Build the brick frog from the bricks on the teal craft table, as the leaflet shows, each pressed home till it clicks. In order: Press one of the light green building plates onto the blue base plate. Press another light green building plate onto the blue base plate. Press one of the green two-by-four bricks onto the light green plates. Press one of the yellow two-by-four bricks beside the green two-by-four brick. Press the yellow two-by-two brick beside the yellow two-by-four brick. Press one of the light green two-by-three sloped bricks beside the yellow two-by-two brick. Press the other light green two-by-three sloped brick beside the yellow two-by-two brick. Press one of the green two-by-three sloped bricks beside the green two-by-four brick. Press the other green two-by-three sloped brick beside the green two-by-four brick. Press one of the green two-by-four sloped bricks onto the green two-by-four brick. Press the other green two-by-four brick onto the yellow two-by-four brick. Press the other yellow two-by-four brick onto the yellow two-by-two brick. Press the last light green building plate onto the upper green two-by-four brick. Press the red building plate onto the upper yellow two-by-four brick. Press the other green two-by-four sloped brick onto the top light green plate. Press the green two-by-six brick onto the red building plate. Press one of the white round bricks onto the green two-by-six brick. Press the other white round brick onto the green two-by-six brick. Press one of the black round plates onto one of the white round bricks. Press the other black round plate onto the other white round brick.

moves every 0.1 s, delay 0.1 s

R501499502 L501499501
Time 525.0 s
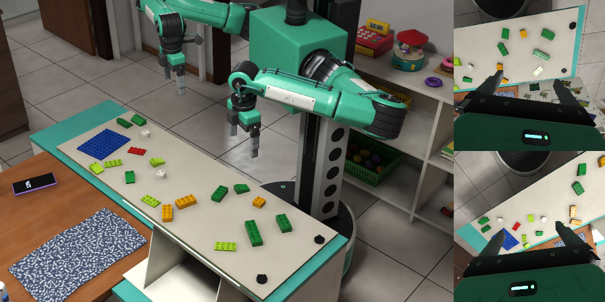C537 R455730653499600500546500411110e432688741 L511732567500600501546501411110e600692542

B501497500
B504488501
R499500502 B508476503
L497498505 B512464504
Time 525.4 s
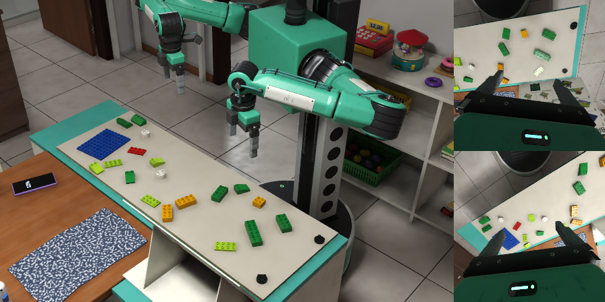C537 R454730654499600500546501411110e430688743 L510732569499600501546501411110e598692543

B516454505
B518445506
R501499501 B520440507
B521438507
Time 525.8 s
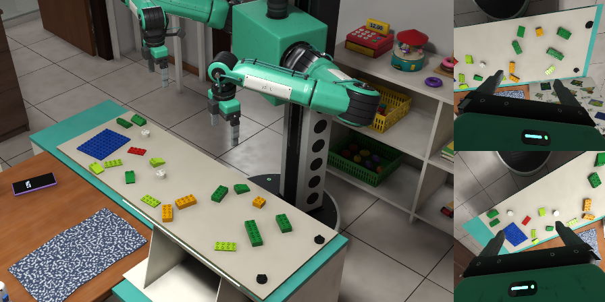C537 R438730668499600500547500412110e416688754 L495732583500600501547501412110e586691557

B522437507
B520440506
B518445506
B516452505
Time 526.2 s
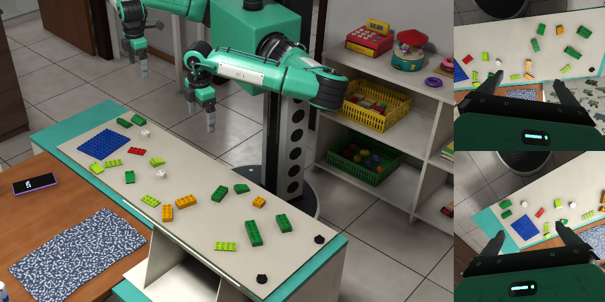C537 R419730684500600500549500413110e395688769 L478732601500600501549501413110e570692576

B513461504
B509473503
B505485502
hold
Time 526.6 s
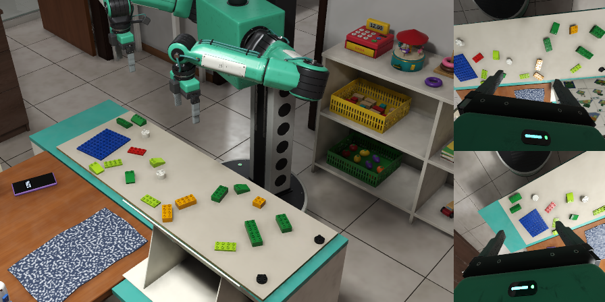C537 R408730693500600499550500413110e382688779 L468732611500600500550500413110e559692588

hold
hold
hold
hold
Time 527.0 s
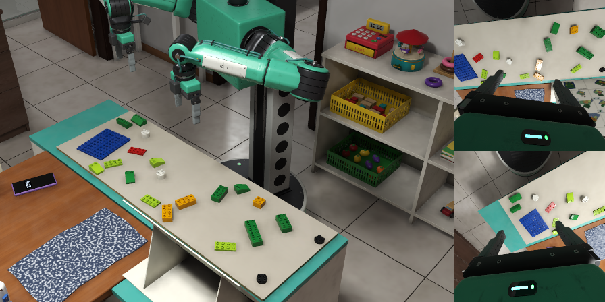C537 R409730693499600500550500413110e381688780 L468732610499600501550501413110e558692589

hold
hold
hold
R498499511 L493505505
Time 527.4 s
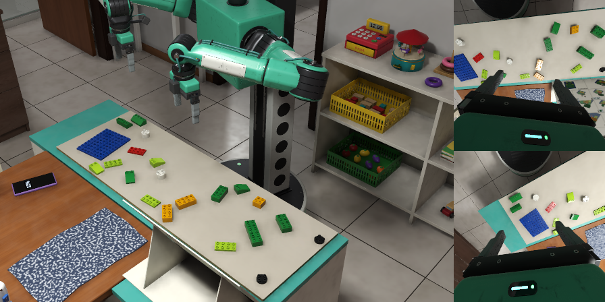C537 R408730693499600500550500413110e381688780 L468732610500600501550501413110e558692589

R494499523 L484512509500501500460
R490499538 L472521514500503500460
R487499549 L464528517499503500460
R485499557e499508557 L458534520499503500460
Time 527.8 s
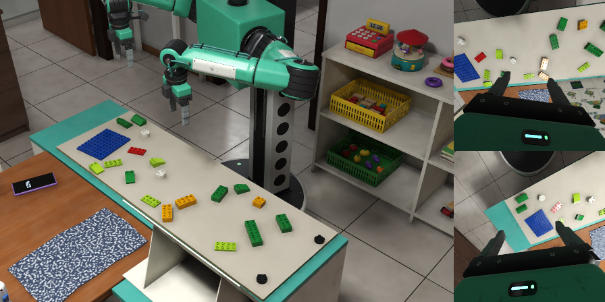C537 R406730704499600500550500413110e380689789 L460739614500600501548501412070e552690589

R485500561e503509563 L455537521500503500476
R485499563e508510563 L453539522500504501500
R484499564e512513564 L452539521500504501500e441500506
R484498564e517514564 L452538521500504501500
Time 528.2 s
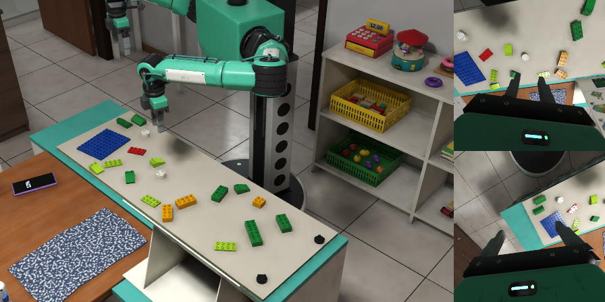C537 R400730729499600499550500413110e381693814 L441755623500600501543500410038e530688589

R484498563e521515562 L453538521499504501500
R484498563 L453539522499504501500
R484499562 L452538521500504501500
R485499559501500499500 L452538521500503501500
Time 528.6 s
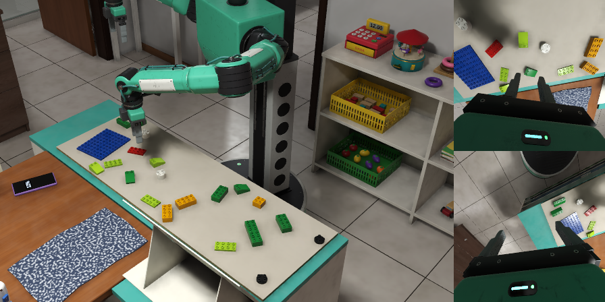C537 R393730755499600499550499413110e390699841 L421771632501600500538500408038e506691593

R487499553 L453538520500503501500e446522522
R490499541 L456537519500504501500e452522523
R494499528 L461533516e457524523
R497498514 L471527512499502501500e468520519
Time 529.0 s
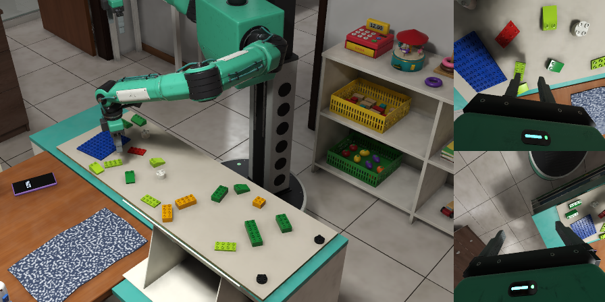C537 R388731775500600499550499413110e403707860 L402787641501600500533500406038e484699602

L481520507499502501500e479514514
L492510502
L498503500
hold
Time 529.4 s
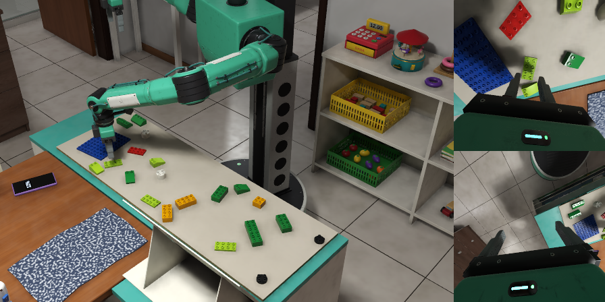C537 R387731778500600500550500413110e405708862 L395795644501600500532499405038e475706608

hold
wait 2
R502499499 L502498499
R503498499
L502498499
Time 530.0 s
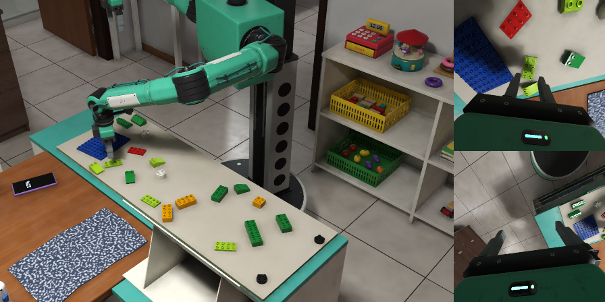C537 R387730778500600500550500413110e405708862 L395795644500600500532500405038e475705608

hold
hold
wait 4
L503514502
L505527503
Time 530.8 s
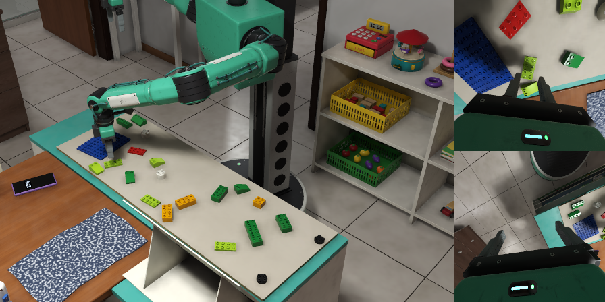C537 R388730777500600500550500413110e405708862 L395794644500600500532500405038e475705608

L504526503
L502513501
L501506500
L502505500
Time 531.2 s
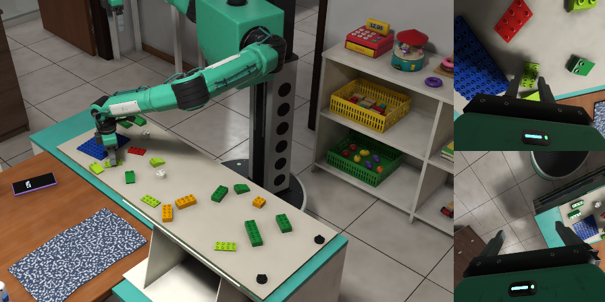C537 R388730777500600500550500413110e405708862 L396803645500600500532499405038e474710608

L501503500
hold
hold
L502499500501501500462
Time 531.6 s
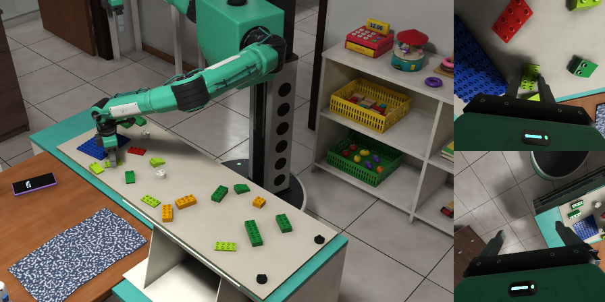C537 R388730777500600500550500413110e405708862 L396805645500600500532500405038e473712608

hold
L501499500500500500500
L501499500
hold
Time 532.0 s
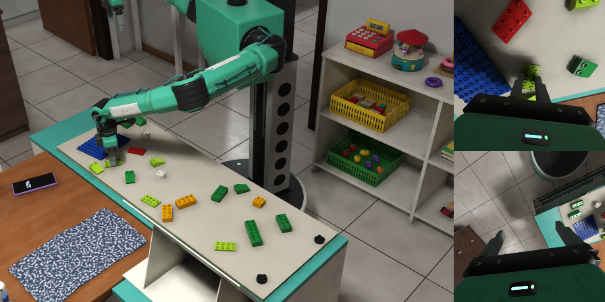C537 R388730777500600500550500413110e405708862 L396805645500600500531500405025e474712608

hold
hold
L501490500e498493502
L500480503500502500500
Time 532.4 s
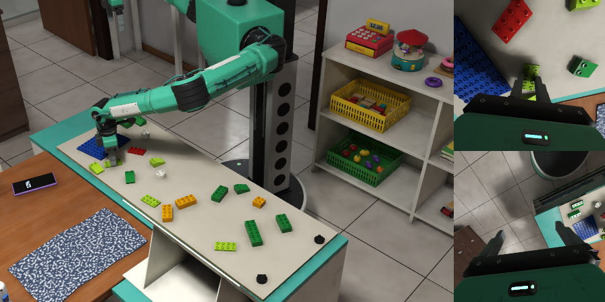C537 R388730777500600500550500413110e405708862 L396805645500600500531500405025e474712608

L498476514500509500500
L495479527500517500500
L492485540500525500500
L490492549500530500500e476500523
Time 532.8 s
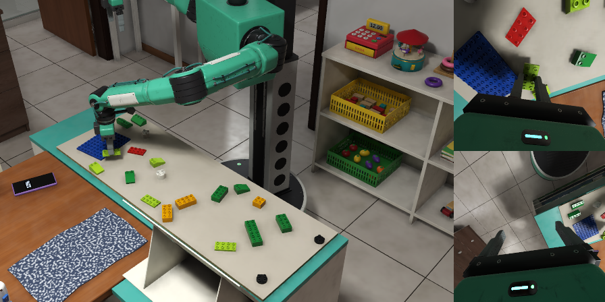C537 R388730777500600500550500413110e405708862 L394796652500600500515500401025e472707610

L489498553500533500500e472503528
L489499553500534500500e472505530
L490500549501532500500e475506529
L491500544501528500500
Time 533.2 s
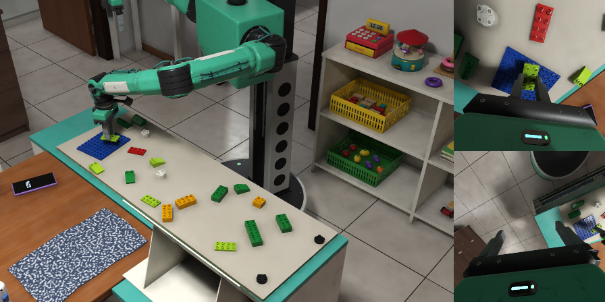C537 R388730778500600500550500413110e405707862 L390795675500600500467500405025e462707621

L493503533500521500500
L496507522500514500500
L499506510
hold
